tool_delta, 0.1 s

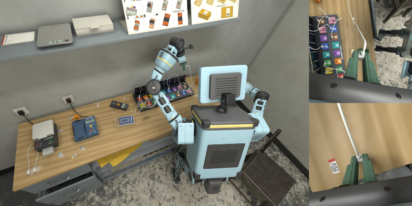R 749 1192 1070, -33 94 -9, -28 -1 96, 10. L 259 699 885, 42 91 2, 7 -1 -100, 10. Base. Camera 2036, 5 78 62, 100 -6 0

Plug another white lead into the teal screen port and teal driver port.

R501501500499498500490 L504497505499501501490
